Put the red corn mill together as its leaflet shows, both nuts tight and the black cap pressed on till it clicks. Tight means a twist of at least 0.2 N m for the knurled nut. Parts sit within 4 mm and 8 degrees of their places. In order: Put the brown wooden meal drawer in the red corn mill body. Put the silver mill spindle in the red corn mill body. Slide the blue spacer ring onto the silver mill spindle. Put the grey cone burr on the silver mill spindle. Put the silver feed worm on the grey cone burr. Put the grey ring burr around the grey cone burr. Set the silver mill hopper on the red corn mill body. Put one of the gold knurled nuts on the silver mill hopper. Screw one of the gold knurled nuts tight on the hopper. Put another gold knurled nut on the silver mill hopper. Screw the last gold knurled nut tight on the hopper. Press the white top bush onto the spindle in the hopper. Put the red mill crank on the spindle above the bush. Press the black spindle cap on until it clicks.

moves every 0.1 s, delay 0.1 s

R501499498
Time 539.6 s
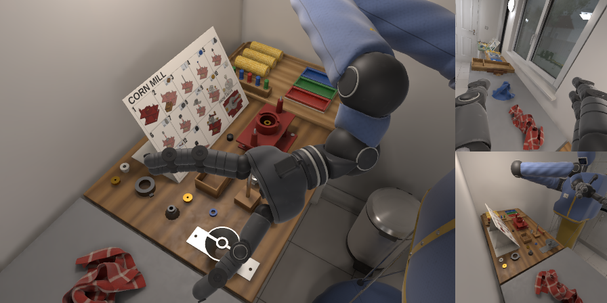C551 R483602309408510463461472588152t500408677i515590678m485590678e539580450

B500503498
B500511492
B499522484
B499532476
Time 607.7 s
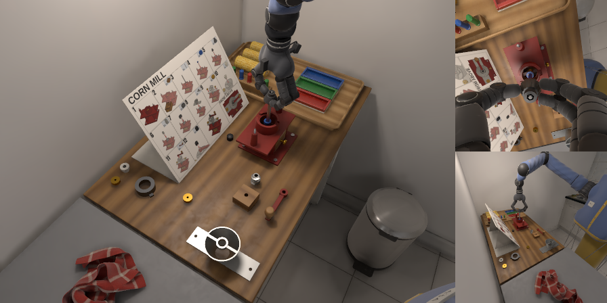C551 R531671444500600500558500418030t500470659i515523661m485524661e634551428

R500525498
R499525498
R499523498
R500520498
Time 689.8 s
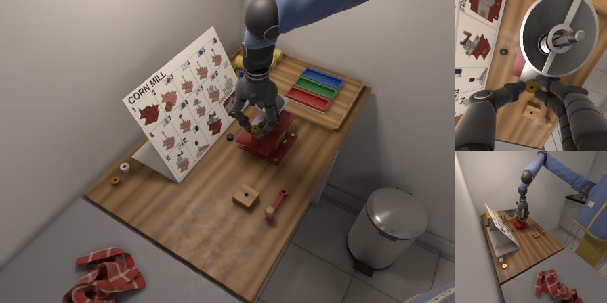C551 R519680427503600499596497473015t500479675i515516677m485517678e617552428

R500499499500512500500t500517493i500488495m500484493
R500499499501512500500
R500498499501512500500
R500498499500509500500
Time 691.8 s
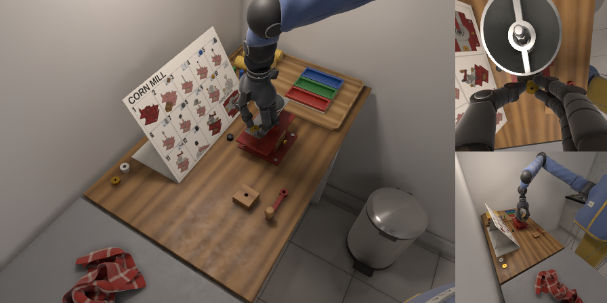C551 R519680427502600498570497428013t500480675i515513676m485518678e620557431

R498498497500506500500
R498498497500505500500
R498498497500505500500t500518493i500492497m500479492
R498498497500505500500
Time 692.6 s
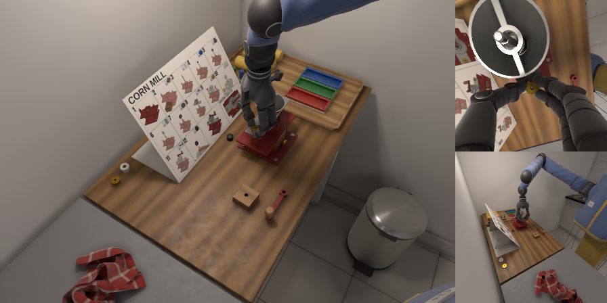C551 R519680427502600498557497418013t500480675i515512676m485519678e620558431

R498498497500505500500
R498498497500505500500
R498499497500505500500
R500498499500499500500
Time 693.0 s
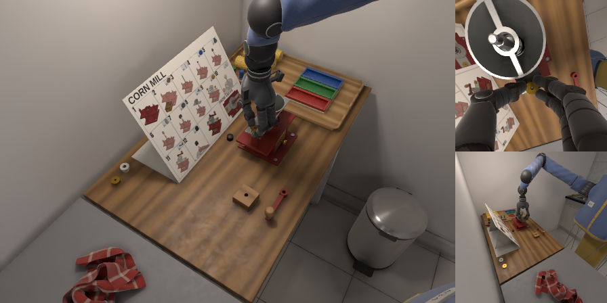C551 R519680427502600497553497415013t500480675i515512676m485519678e620558431

hold
hold
hold
hold
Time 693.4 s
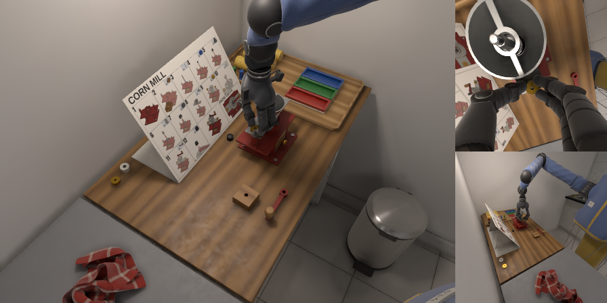C551 R519680427502600497554497416013t500480675i515512676m485519678e620558431

Rt500513495i500494498m500484495
Rt500504499i500498500m500495499
Rt500499500i500501500m500501500
Rt500498500i500502500m500502500
Rt500497499i500504499m500503499
Rt500496500i500504500m500503500
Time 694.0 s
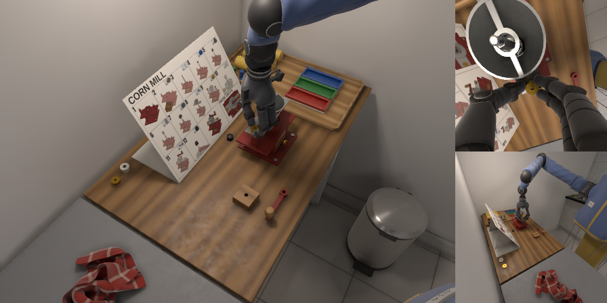C551 R519680428501600497554497416018t500478676i515515677m485522679e621558431

Rt500497500i500504500m500503500
Rt500501500i500503500
Rt500501500m500501500
hold
R500498498i500504501
R500497498t500499500i500505501
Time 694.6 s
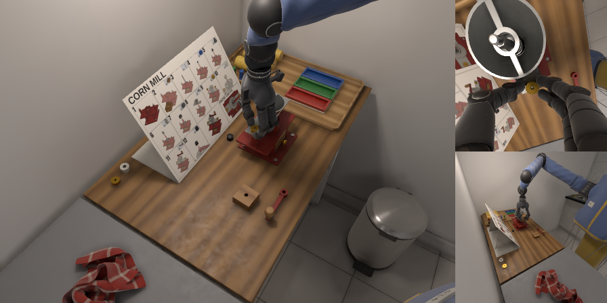C551 R519680427502600497553497416023t500476676i515519677m485525679e620558431

R500495498t500498501m500500499
R500487499501500500500
R500478499
R499467498
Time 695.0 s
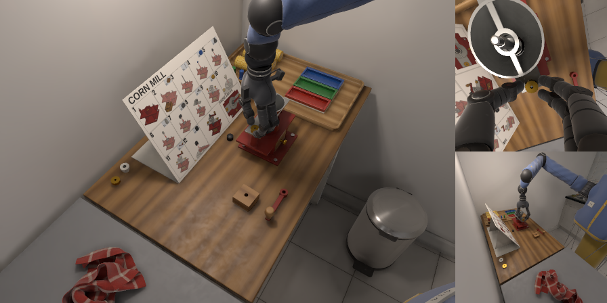C551 R519678427502600498553497415026t500475676i515523677m485524678e621557431

R498462497t500499500i500502500e504481492
R493464493e497481491
R485468488e489484491
R474472482500501500500e475476485
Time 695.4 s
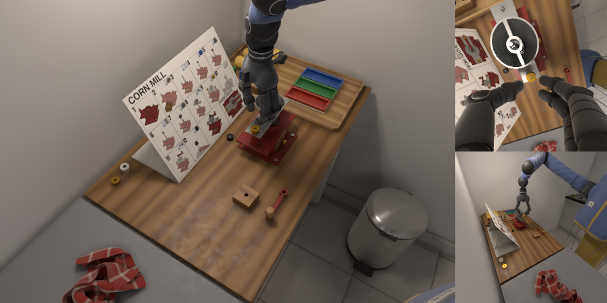C551 R517662426501600498553498415028t500474676i515525677m485525678e621547426

R465474478500502500500e466471480
R458475476501502500500e460478482
R456478477501503500500e459489486
R454481480500503500500e457494487
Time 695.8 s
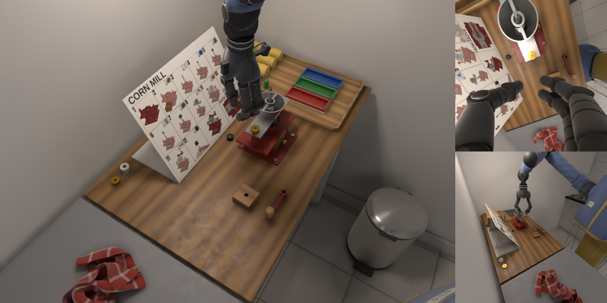C551 R504653418501600499552498414029t500474676i515525677m485525678e609538420

R453484482500503500500e456497486
R451486483500503501500e455498485
R449488484500503501500
R449492486501503501500e452500481
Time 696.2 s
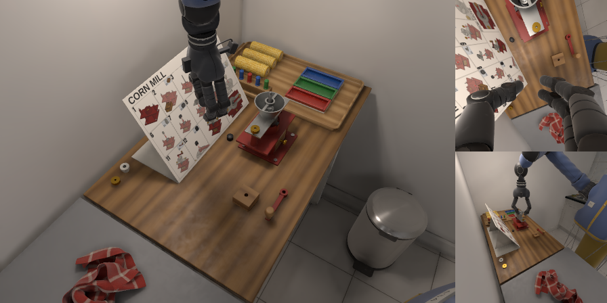C551 R484646411501600498547498412029t500474676i515525677m485525678e590535413

R448495487501503501500e451494472
R448498488501503501500e450497471
R448501489501503501500e451507476
R449507492501503501500
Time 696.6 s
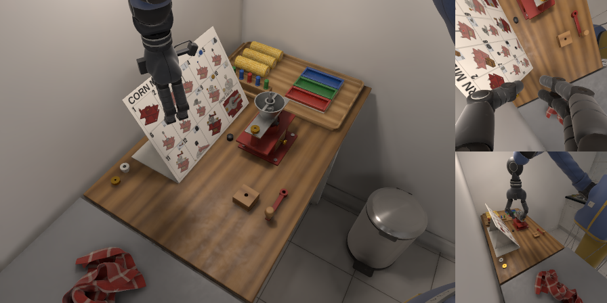C551 R461644406501600499543498410029t500474676i515525677m485525678e569533402

R449511494501503501500
R451517494501503501500
R453523495501503501500
R457529496501504501500
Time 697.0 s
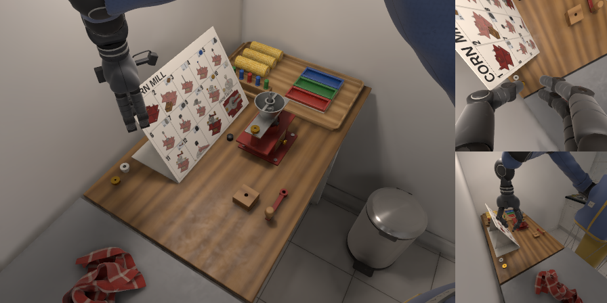C551 R439649403501600499539498408029t500474676i515525677m485525678e547541392

R461534497501504501500
R467540498501503502500
R473545499502502502500
R481548500501502501500
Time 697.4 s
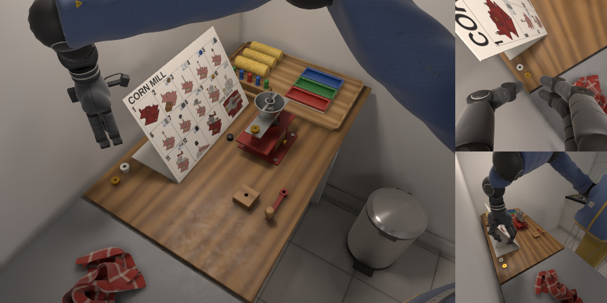C551 R422663403501600499534499406029t500474676i515525677m485525678e530555385

R486547499501502501500
R492542500
R496537500501501501500
R499531500
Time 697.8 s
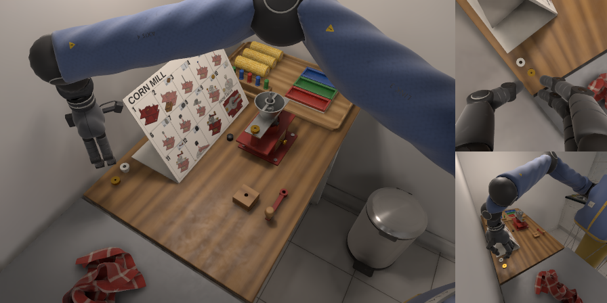C551 R415683403501600500532499405029t500474676i515525677m485525678e522570384

R500524499
R500513499
hold
hold
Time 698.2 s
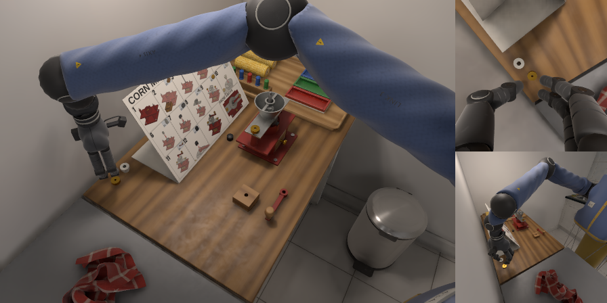C551 R414694403500600500531500405029t500474676i515525677m485525678e520577385

hold
hold
hold
R501499500
hold
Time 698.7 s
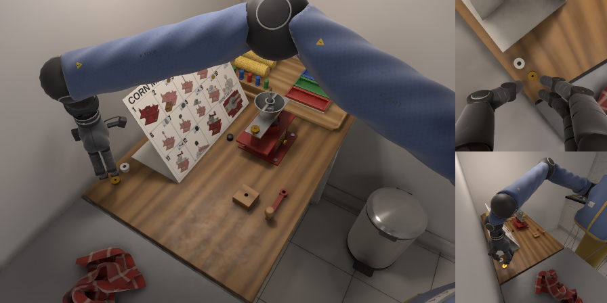C551 R414694403500600500531500405029t500474676i515525677m485525678e521577386

hold
R501500498
R502506498
R502513498500499500500
R502521498
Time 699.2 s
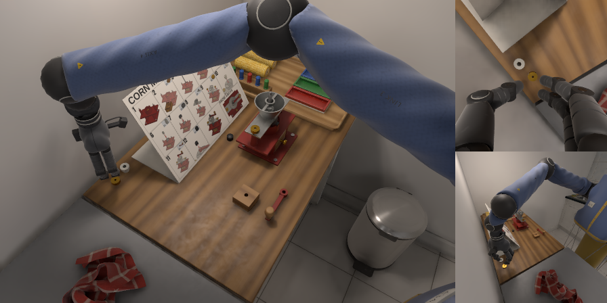C551 R415695403500600500531500405029t500474676i515525677m485525678e521577386

R502526497
R501525498
R501519498
R501513498
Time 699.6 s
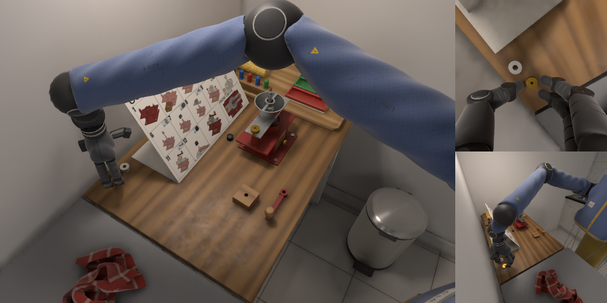C551 R415705403500600500532500405029t500474676i515525677m485525678e520584387

R500508499
R500504499
hold
hold
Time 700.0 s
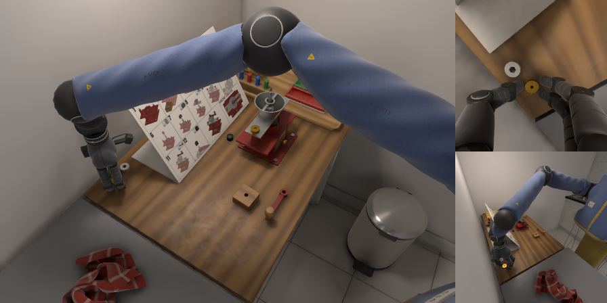C551 R415710403500600500532500405029t500474676i515525677m485525678e519587388

Rt500504500i500497500m500496500
Rt500505500
Ri500496500m500496500
Rt500505500i500496500m500496500
Rt500500501m500496500
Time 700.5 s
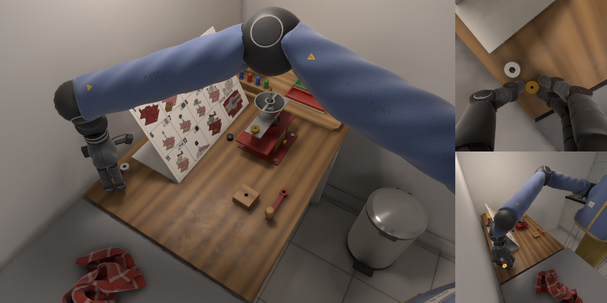C551 R415710403500600500532500405022t500478677i515523677m485521678e520587388

Rt500499500i500496501m500501500
Ri500496501m500501500
Ri500496500
Rt500502500i500499500m500499500
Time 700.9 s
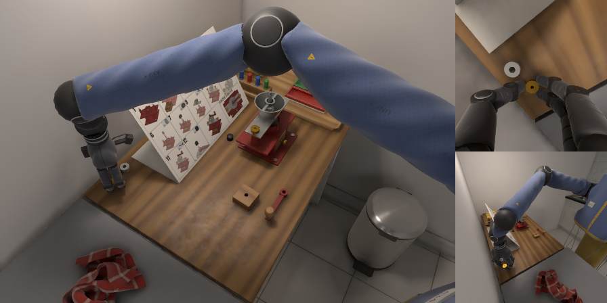C551 R415710402500600500532500405020t500477677i515519678m485521678e520587388

Rt500505499i500498499m500496499
hold
Rt500505498i500497498
Rt500505498i500496498m500496499
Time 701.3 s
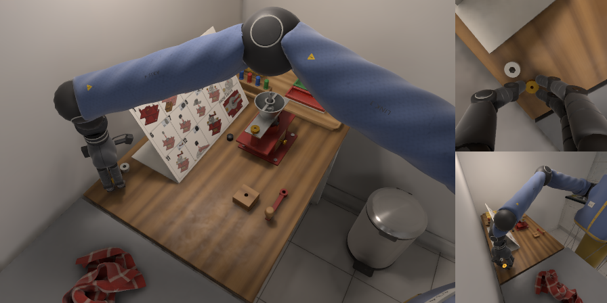C551 R415710403500600500532500405018t500479677i515518678m485520678e520587388

Rt500506498
Ri500495499m500495499
R501496499
R501487499
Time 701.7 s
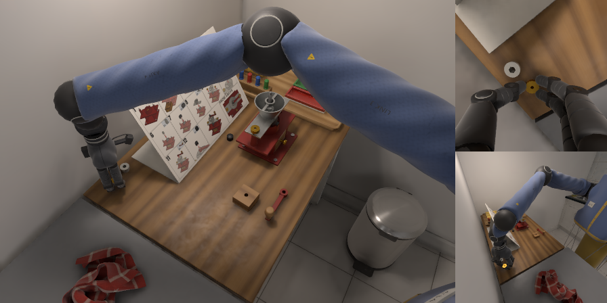C551 R415710403500600500532500405017t500479676i515518678m485520678e520587388

R501476499
R501466499500499500500
R501459499
R501452499500498500500
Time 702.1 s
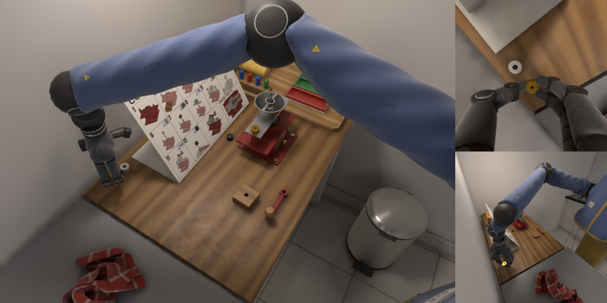C551 R415702402500600500533500405017t500479677i515517678m485519678e521581388

R502448499500497500500
R505445500500496500500m500495498
R508445499500495499500t500507498i500495498
R513446499500495499500i500494498m500494498
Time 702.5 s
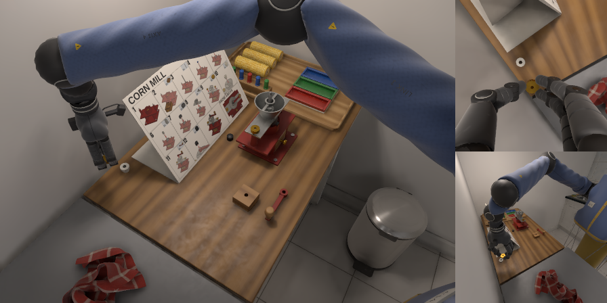C551 R416680402499600500537501407017t500479677i515517678m485519678e525568387

R518449498499494499500t500508497
R528453499499494499500
R535459500500494500500m500494498
R543466502500493500500
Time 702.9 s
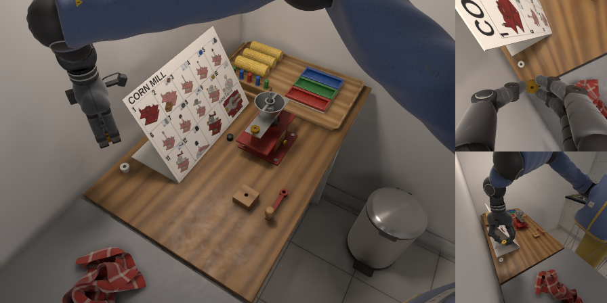C551 R426656402499600500545501411016t500480676i515517678m485519678e538549390

R548473503499493499500
R552481504499494499500e543478521
R553487505499494499500
R554490508499493499500
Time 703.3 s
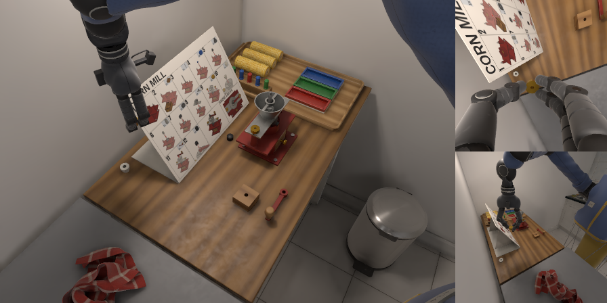C551 R444647404499600501553501415016t500480676i515517678m485519678e554540397

R554493510499493499500
R554497511500494499500
R553499513500494499500e544493517
R552501514499493498500e544494515
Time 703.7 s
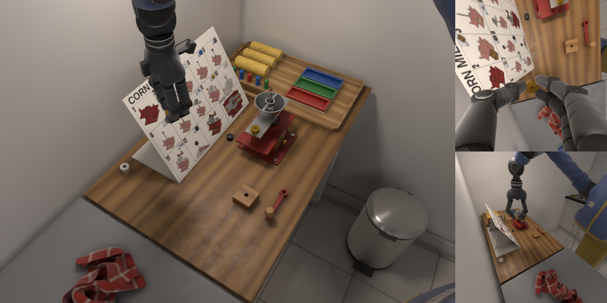C551 R467644408499600501561501421016t500480676i515517678m485519678e576534407

R552502516499493499500e544497515
R551503519500494499500
R550503521500494499500
R548504522500494499500
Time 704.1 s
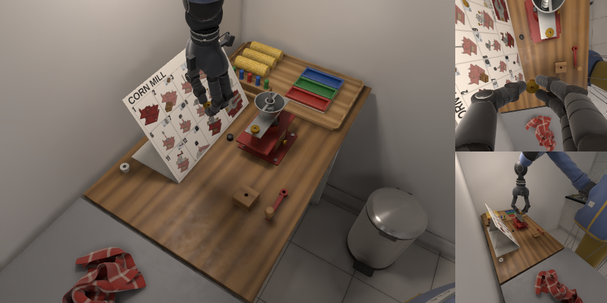C551 R489645415499600500569501427016t500480676i515517678m485519678e597532413

R548505524500493499500t500506498i500495498e542503510
R546506526500493499500t500507498e540504508
R544506528500494499500t500506498e538506508
R542507531500494499500t500507498e536508507
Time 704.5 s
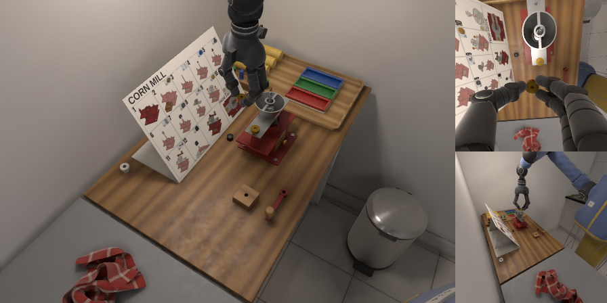C551 R513649428499600500576501435016t500479677i515517678m485519678e621533418

R540508533500494499500t500508497e533509507
R538511536500495500500t500507498e530511507
R535512538500495500500t500508497e526511506
R530515539501496499500
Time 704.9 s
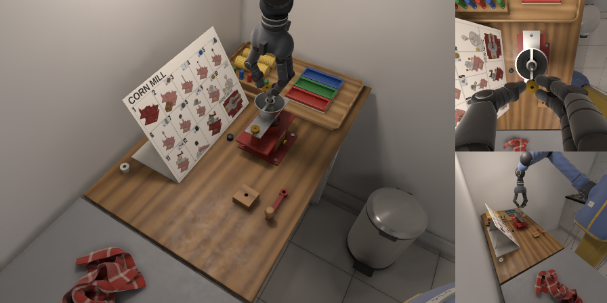C551 R528653441499600499581500441016t500479677i515517678m485519678e632536420

R525519539501497499500
R517526531501498500500e510530517
R510531521e506534519
R504529511
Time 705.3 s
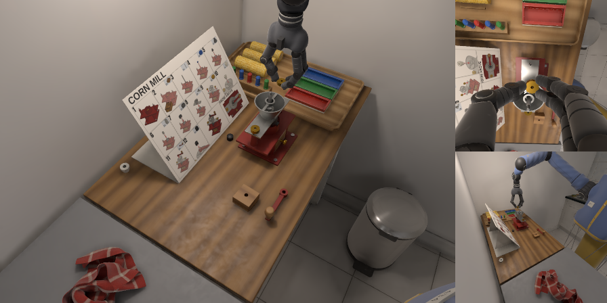C551 R540664458500600499584500446016t500480676i515517678m485519678e640547426

R500520503t500506498
R500509498t500507497
Rt500506498i500495499
Rt500505498i500496499m500495498
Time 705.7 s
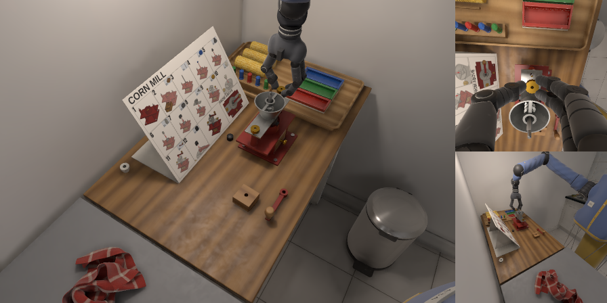C551 R540671460500600500584500445016t500480676i515517678m485519678e639551428

hold
hold
hold
R499498498
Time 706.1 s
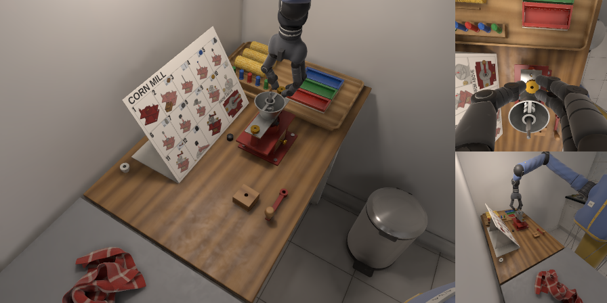C551 R541671460500600500584500445017t500479676i515517678m485519678e640551428

R498498497
hold
hold
hold
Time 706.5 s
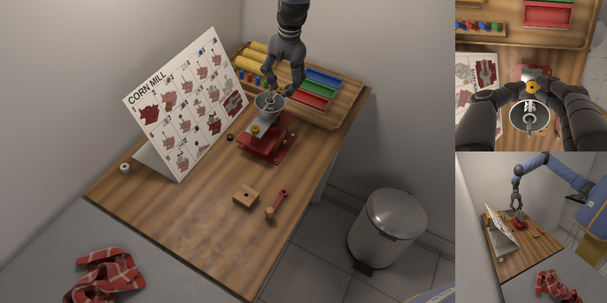C551 R540671460500600500584500445017t500479676i515517678m485519678e639551428

R502502503
R504506506500499500500
R504509506
R503508504e500514506
